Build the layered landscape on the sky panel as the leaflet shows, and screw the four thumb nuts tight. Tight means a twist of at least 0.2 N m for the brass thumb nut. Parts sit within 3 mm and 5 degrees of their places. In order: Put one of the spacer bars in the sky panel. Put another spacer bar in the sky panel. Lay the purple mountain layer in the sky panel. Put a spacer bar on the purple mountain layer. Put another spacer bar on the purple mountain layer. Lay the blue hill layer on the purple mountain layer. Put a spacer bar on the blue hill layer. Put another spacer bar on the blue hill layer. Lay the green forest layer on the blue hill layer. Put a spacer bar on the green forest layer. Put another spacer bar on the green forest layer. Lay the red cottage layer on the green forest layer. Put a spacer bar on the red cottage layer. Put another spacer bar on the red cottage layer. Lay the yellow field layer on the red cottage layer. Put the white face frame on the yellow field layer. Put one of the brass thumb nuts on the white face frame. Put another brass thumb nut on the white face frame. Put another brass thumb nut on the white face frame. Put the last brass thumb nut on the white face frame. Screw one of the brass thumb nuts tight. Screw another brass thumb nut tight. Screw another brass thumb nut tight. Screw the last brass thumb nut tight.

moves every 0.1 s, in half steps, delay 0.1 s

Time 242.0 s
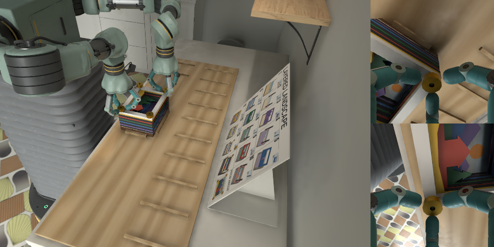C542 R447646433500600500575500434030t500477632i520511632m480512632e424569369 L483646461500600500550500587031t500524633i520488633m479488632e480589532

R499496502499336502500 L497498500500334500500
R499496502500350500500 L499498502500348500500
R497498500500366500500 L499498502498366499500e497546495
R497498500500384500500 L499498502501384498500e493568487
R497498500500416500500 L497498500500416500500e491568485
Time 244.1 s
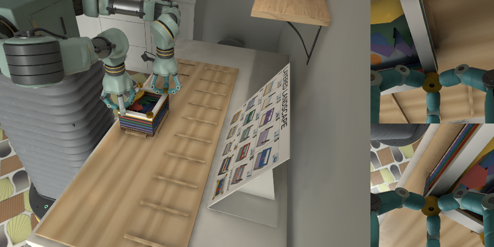C542 R447646433500600500590500457019t500481632i514508631m486510632e425568369 L483647461500600500524500597019t500518632i515490632m485493632e480595531

R496498502498668499500t500505497 L497496503500668500500m509503495e500462503
R496498502500668500500 L497496503500668500500
R497498503500668500500 L497496503500668500500
R497498503500668500500 L497496503500668500500
R497498503498668499500e502548494 L497496503500668500500
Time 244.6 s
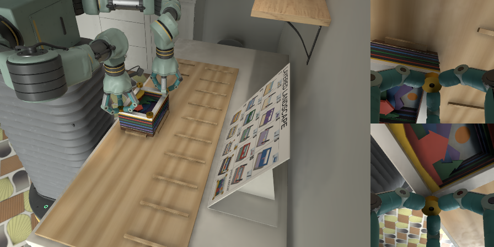C542 R447646432500600500502500400019t500481632i514509632m486510632e425575367 L483647461500600500598500522019t500518632i515490632m485493632e480587531

R497498503498668499500 L499496504500668500500
R499498504498668499500 L500496503500668500500
R499498504498668499500 L500496503500668500500
R499498504498670499500 L500496503500668500500
R500498503498670499500 L500496503500668500500
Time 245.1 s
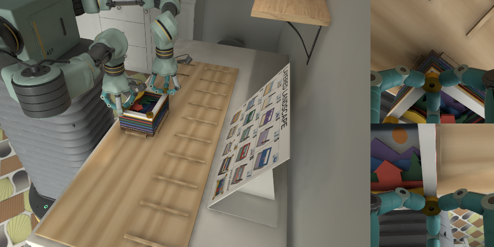C542 R446646432500600500412500453019t500481632i514509632m486510632e425584366 L483647461500600500564500423019t500518632i515490632m485493632e479580531

R500498503498668499500 L500496503500668500500m509502495
R500498503500668500500 L502496501500668500500
R500498503500668500500 L502496501500668500500
R499498502500668500500e501558506 L500496500500668500500
R499498502498668499500 L500496500500668500500
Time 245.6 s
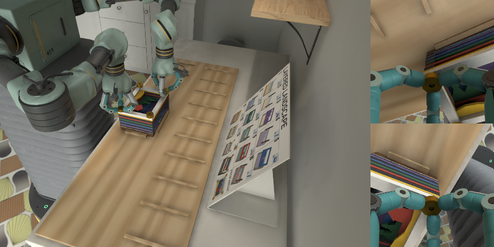C542 R446646433500600500419500558019t500481632i514509632m486510632e425593366 L483647462500600500460500408019t500518632i515490632m485493632e479573530

R499498502498668499500 L500498500500668500500
R499498502498668499500 L500496500500668500500
R499498502500668500500 L500498500500670500500
R497498500500668500500m506493496 L498498499500670500500
R497498500500668500500 L498496499500670500500
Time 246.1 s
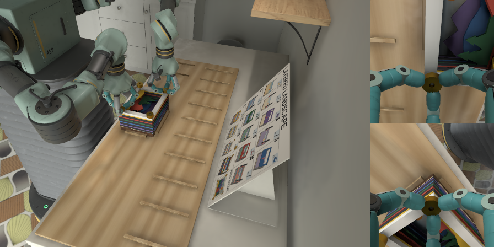C542 R447646433500600500516500599019t500481632i514509632m486510632e425604368 L483647462500600500400500495019t500518632i515490632m485493632e478569529

R497498500500660500500 L498498499500660500500
R497498500500620500500 L497496500500620500500
R497498500500572500500 Lm509501495
hold
Ri496497497m505495496 Lt500497498i494506496m506499497
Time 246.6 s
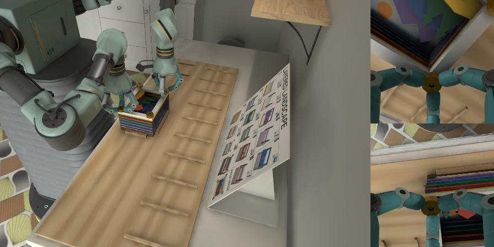C542 R447646433500600500584500555019t500481632i514509632m485509632e425610370 L483647462500600500429500571019t500518632i515490632m485493632e477566529

Rt500504498i497497498m503496497
Rt500504497i496497497m504495496
Rt500503498i498498498m503497498 Lt500497499i495504497m505500498
Rt500501500i499499500m501499500 L497496500t500499499i498501499m502500499
R496496502500492500500t500499500i501500500m499500500 L497496500500492500500t500501500i501500500m499500500
R497494500500452500500t500498500i502501500m498501500e500490497 L497494500500452500500t500502500i502499500m498499500
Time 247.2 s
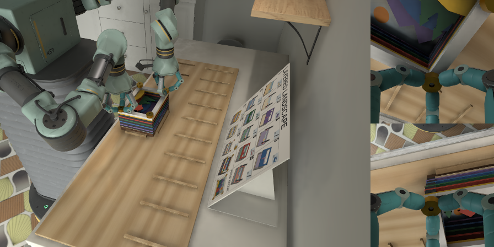C542 R447646433500600500585500552020t500481632i514509632m485510632e425610370 L483647462500600500431500572020t500518632i516490633m485492632e477566529

R497496500500404500500t500497500i503502500m497501500 L497496500500404500500t500503500i503499500m497498500e504516501
R497496500500364500500t500497500i503502500m498501500 L497496500500364500500t500504500i503498500
R497498500500344500500t500498500i502501500m498501500 L499498502500344500500
R499496502500336500500i503501500m498501500 L499498502500336500500i502499500m498498500
R499496502500332500500 L499498502500332500500i501500500
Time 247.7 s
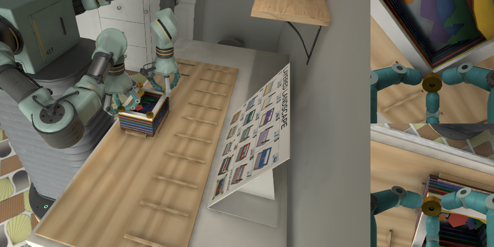C542 R446646433500600500532500595028t500477632i518511632m481511632e426603368 L483646461500600500401500512029t500523632i519488633m481490632e478569529

R499496502502332501500 L499498502500332500500
R497498500502332501500t500500501 L499496502498332499500
R497498500502332501500 L497498500500332500500e506536505
R497498500500332500500 L497498500500332500500
R497496500500332500500 L497498500500332500500
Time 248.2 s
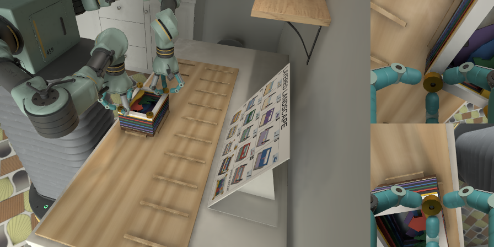C542 R447646433500600500430500571030t500477633i520512632m480512632e425592367 L483646461500600500445500417031t500523632i520488633m480488633e479574531

R499496502500334500500 L497498503500332500500
R499496502502334501500 L497498503501332498500
R499498502502332501500 L499498502500332500500
R497498500502332501500 L497496500500330500500
R497498500500332500500 L497498500500330500500
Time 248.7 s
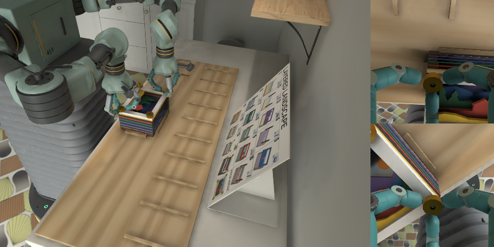C542 R447646433500600500405500469030t500477633i520512632m480512632e425583367 L483646461500600500549500413031t500523632i520488633m480488633e479580531

R497496500500332500500 L497496500500332500500
R499496502500332500500 L497498500500332500500
R499496502502332501500 L499498502500332500500
R499498502502332501500 L499498502500332500500
R499498502502332501500 L499498502500332500500e501548493
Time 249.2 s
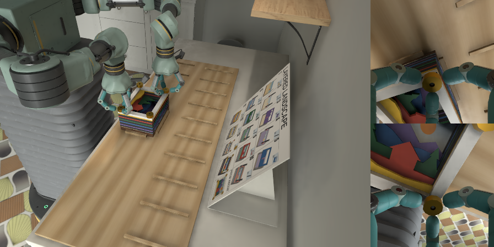C542 R447646433500600500485500401030t500477633i520512632m480512632e425574368 L483646461500600500600500506031t500523632i520488633m480488633e480586532

R497498500500332500500 L497498500500332500500
R497498500500332500500 L497498500500332500500
R497496500500332500500 L497496500500332500500
R499496502502332501500 L497498500500332500500
R499498502502332501500 L497498500500332500500
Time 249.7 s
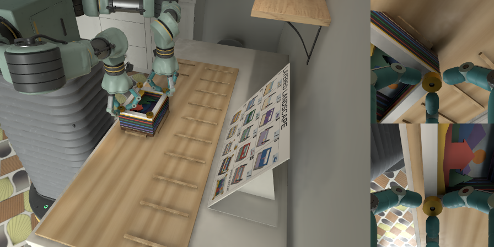C542 R446646433500600500582500442030t500477633i520512632m480512632e424567369 L483646461500600500540500592031t500523632i520488633m480488633e480595531

R499498502502332501500 L499498502500332500500
R500498500500340500500 L499498502500340500500e493552487
R497498500500380500500 L497498503500380500500
hold
hold
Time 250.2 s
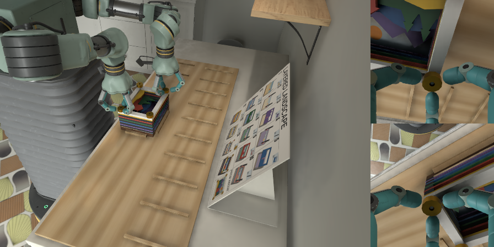C542 R447646433500600500593500537030t500477633i520512632m480512632e424562371 L483646461500600500444500583031t500523632i520488633m480488633e479603530

L497498500
L497498500500496500500
hold
hold
hold
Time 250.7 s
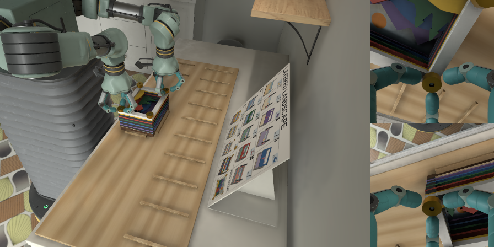C542 R446646433500600500590500545030t500477633i520512632m480512632e424562371 L483646461500600500437500578031t500523632i520488633m480488633e479604530

Rt500505500i497498500m503498500 Lt500496501i496503500m503502500
Rm504497500 Lt500495501m504503500
R499500502t500505500i496498500 Lt500495500i496503500m504503500
R499500502500508500500t500501500i496498500m504497500 L499498502500508500500t500496500i495503500m504502500
R499500502500548500500t500498500i496498501m499500500 L499498502500550500500t500499500i500500499m501500500
R499498502500596500500t500499499i501500500m500499499 L499498502501598498500t500499498i496502497m504502497
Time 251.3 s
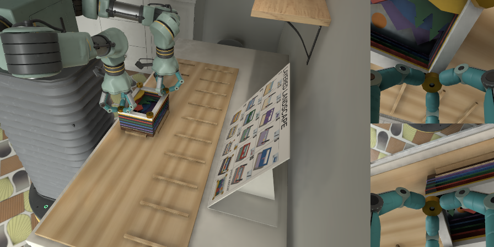C542 R447646433500600500590500543021t500481633i516509632m484510633e424562371 L483646461500600500439500579021t500518633i516491634m483491633e479603530

R497498500500636500500t500503498i498499498m504498498 L499500502500638500500t500497497i493504495m507504495
R497498500498656499500t500506497i494497496m508496496 L497498500500656500500t500496497i492506495m508504495
R497498500498664499500t500507496i491495494m510494494 L499498502500664500500i494506496m506503497
R497498500498668499500t500506497m508494495 L499496502500666500500m507503496
R497498500498668499500 L497498503500668500500t500495497i493506495m508503496
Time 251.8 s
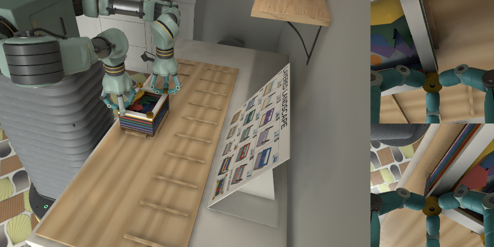C542 R447646433500600500590500457019t500482632i516508632m485510632e425568369 L483647461500600500524500597019t500518632i515490632m485492632e480595531

R497498500500668500500 L497498503500668500500m508504495
R496498502500668500500i491497495 L499496502500668500500i492507494e502462501
R496498502500668500500 L499496502500668500500
R497498503498670499500 L499496502500668500500
R497498503498668499500 L500496503500668500500
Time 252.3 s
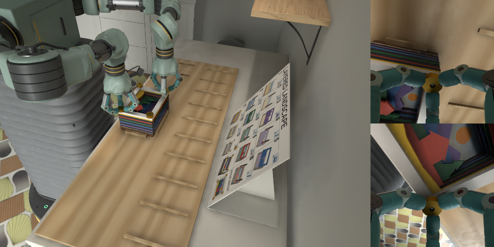C542 R447646433500600500502500400019t500483632i516508632m485510632e425575367 L483647461500600500597500522019t500518632i515490632m485492632e480587531

R497498503498668499500 L500496503500668500500
R497498503498668499500 L500498503500668500500
R497498503498668499500e503552497 L499496502500668500500
R497498503498668499500 L499496502500668500500
R497498503498668499500 L499496502500668500500
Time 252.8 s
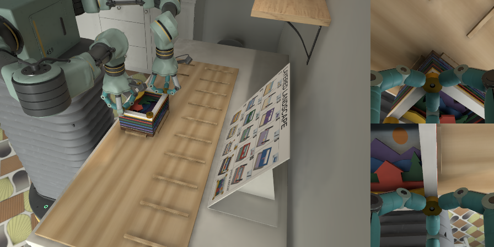C542 R447646433500600500411500453019t500483632i516508632m485510632e425584366 L483647461500600501564500423019t500518632i515491632m485492632e479579531

R497498503498668499500 L499496502500668500500
R497498503498668499500 L499498502500668500500i493508494
R497498503498668499500 L499498502500668500500
R497498503500668500500 L500498500500668500500
R499498502500668500500 L500496500500668500500
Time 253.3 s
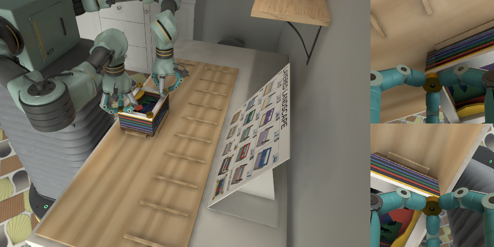C542 R446646433500600500419500558019t500482632i515508632m485509632e425593366 L483647462501600500460501408019t500518632i515491632m485492632e479573530

R499498502500668500500 L497496500500668500500
R499498502498670499500e501558511 L497496500500670500500
R499498502498670499500 L497498500502670501500
R499498502498668499500 L497498500502670501500
R499498502500668500500 L497498500502668501500
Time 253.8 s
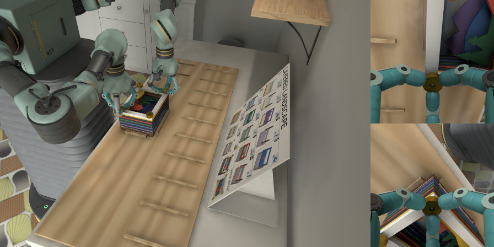C542 R446647433500600500516500599019t500482632i515508632m485509632e425604368 L483647461500600500400500495019t500518632i515491632m485492632e478569529

R499498502500660500500 L497498500500660500500
R499498502500620500500i491498495m507493494 L496498502500618500500
L496498502500572500500
hold
Rt500505498i492498496m507494495
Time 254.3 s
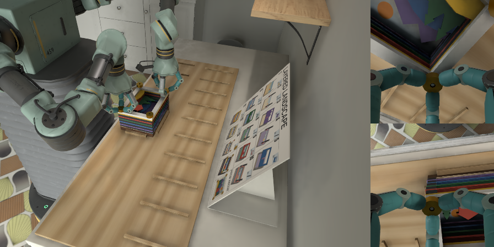C542 R447647433500600500584500555019t500482632i515509632m485509632e425610370 L483647461500600500429500571019t500518632i515491632m485492632e477566528

R499498502500504500500t500504498i493498497m506495496
Rt500503498i494498497m505495496
hold
Ri495499497m504497497 Lt500496498i495506496m506503497
Rt500501499i498500499m502499499 L497496503t500499499i498502499m502501499
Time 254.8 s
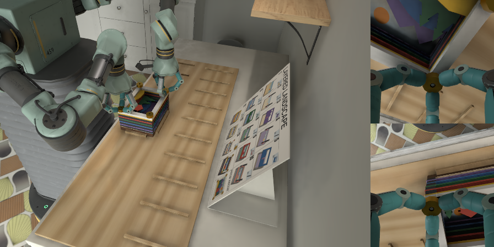C542 R447647433500600500585500552020t500482632i515509632m485509632e425610370 L483647461500600500432500573019t500518632i515491632m485492632e477566528

R497496500500492500500t500499500i501500500m500501500 L497494503500490500500t500501500i501500500m499500500
R497496500500450500500t500498500i502501500m498501500 L497494503500450500500t500502500i502499500m498499500
R497496500500402500500t500497500i503502500m497502500 L497496500500402500500t500503500i503499500m497498500e505518504
R497496500500362500500t500497500i503502500m497502500 L497498500500362500500t500504500i503499500
R499496502500344500500 L499498502500342500500t500502500m498499500
R499498502500336500500t500498500i502501500m498501500e499456486 L499498502500336500500t500501500i502499500m498499500
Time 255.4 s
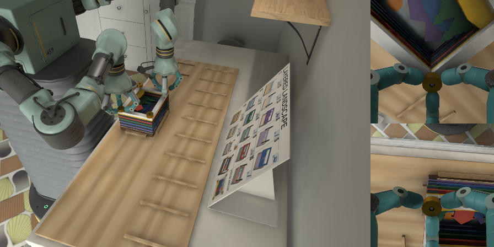C542 R447646433500600500551500586027t500478632i519511632m481511632e425604369 L483647461500600500406500533027t500522632i519490633m482490632e478568529

R499498502502334501500 L499498502500334500500i501499500
R497498500502332501500 L499496502501332498500t500501500m499499500
R497496500502332501500 L499498502501332498500
R497496500500332500500 L497498500500332500500
R499496502500334500500 L497498500498332499500
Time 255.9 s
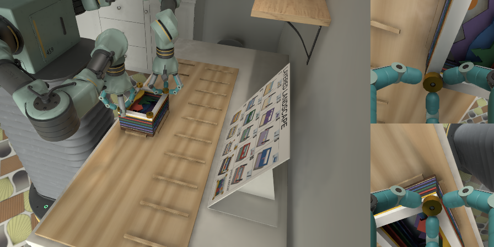C542 R447646433500600500447500585031t500477632i520511632m480512632e425595367 L483647461500600500428500431030t500523632i520489633m480489632e478572530

R499498502500334500500 L497498500498332499500e505534507
R499498502500332500500 L497498503498332499500
R497498500500332500500 L499496502500332500500
R497496500502332501500 L499498502500330500500
R497496500502332501500 L497498500500330500500
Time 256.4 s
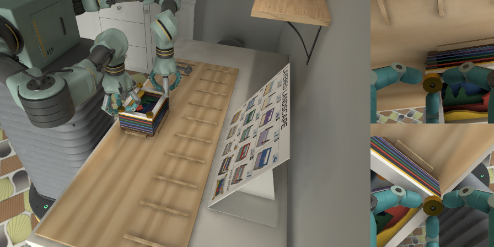C542 R447646433500600500400500491031t500477632i520512632m480512632e425585366 L483647461500600500529500404031t500523632i520489633m480489632e479578531

R497496500502332501500 L497498500500332500500
R499498502500332500500 L497498500500332500500e503540500
R499498502500332500500 L497498503500332500500
R499498502500332500500 L499498502500332500500
R499496502500332500500 L499498502500332500500
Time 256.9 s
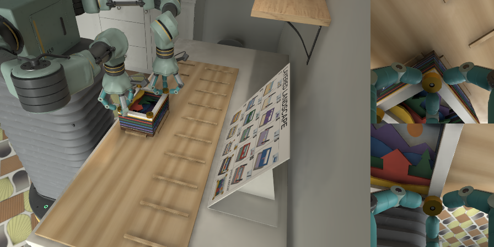C542 R447646433500600500464500407031t500477632i520511632m480512632e425576367 L483647461500600500599500484031t500524632i520489633m480489632e480585532

R497496500502332501500 L497496500500332500500
R497496500502332501500 L497498500500332500500e499548494
R497498500502332501500 L497498500500332500500
R499498502500332500500 L497498500500332500500
R499498502500332500500 L497498500500332500500
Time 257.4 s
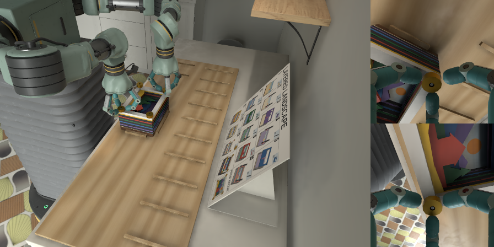C542 R446646433500600500567500426031t500477632i520511632m480512632e425569369 L483647461500600500559500581031t500524632i520489633m480489632e480593531

R499498502500332500500 L499498502500332500500
R499498502500332500500 L499498502500332500500
R497498500500340500500 L499498502500340500500e493552489
R497498500500382500500 L497498500500380500500
R497498500500430500500 L497498500500428500500
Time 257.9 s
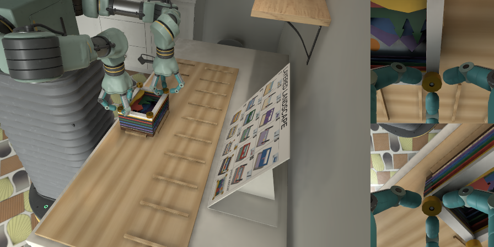C542 R447646433500600500597500525031t500477632i520511632m480512632e424563371 L483647461500600500456500590031t500524632i520489633m480489632e479602530

R499496502
R499496502500488500500
hold
hold
hold
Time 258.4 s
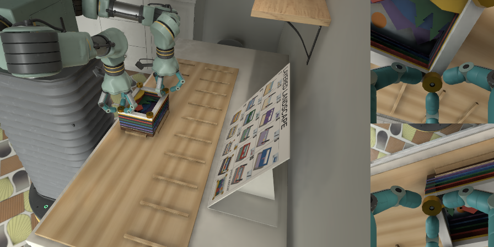C542 R447646433500600500589500545031t500477632i520511632m480512632e424562371 L483647461500600500437500578031t500524632i520489633m480489632e479603529

R497500500t500505500i497498500m503498500 Lt500496500i496502500m503502500
Ri496498500m504498500 Lt500495500m504502500
Rt500505500i496498500m504498500 Li495502500m504502500
R497500500500508500500t500503500i496498500m504497500 L499498502498508499500t500497501i495502500m504502501
R499498502500550500500t500498500i500500501m504497500 L499500502498548499500t500502500i500500499m504502500
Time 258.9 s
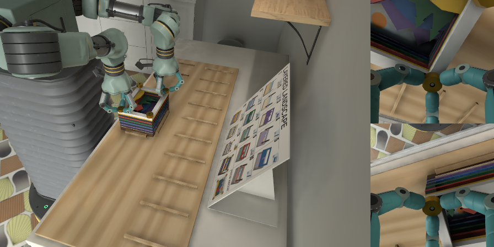C542 R446646433500600500590500544021t500482632i517510633m484510633e424562371 L483647461500600500438500579022t500519633i516490633m484491633e479603529

R499498502500598500500t500501499i497498498m503498498 L499500502500594500500t500501500i499501499m501500500
R499500502500640500500t500507495i489494492m510494492 L499500502501632498500t500495496i491506494m507504494
R496498502500660500500t500512493i483491487m515490487 L496498502501650498500t500488493i484510488m514508488
R496498502500666500500t500514491i483490486m517489485 L496496502500658500500t500485491i480512484m518510485
R496496502500670500500t500513492 L497496503500660500500
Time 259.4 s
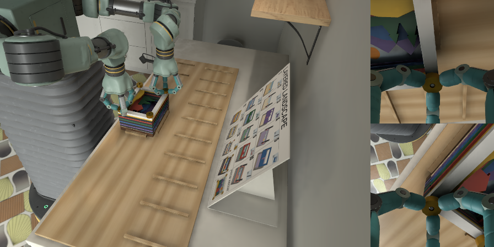C542 R447647433500600500594500466019t500482631i515509631m486510632e425567370 L483647461500600500510500599019t500518632i514490632m485493632e479597531

R496496502498670499500m517488486 L497496503500662500500i482512485m519509486e503462500
R497496503498666499500 L497496503500654500500
R497498503498644499500 L499496502500616500500
R497496503500616500500 Lt500487491
R497496503500594500500 L499496502500530500500
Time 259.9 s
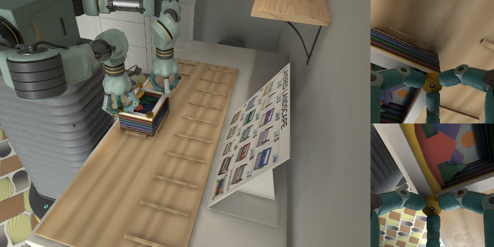C542 R446647433500600500520500402019t500482631i515509632m486510632e425573368 L483647461500600500584500555019t500518632i514490632m485492632e480591532

R497496503500582500500t500511492i484491488m515488487 Lt500489492i484512486m517508487
R499498502498578499500t500513491i482490486m516487485 Lt500491495i487510490m514505491
R499498502498576499500
R499498502498576499500
R500496503498574499500
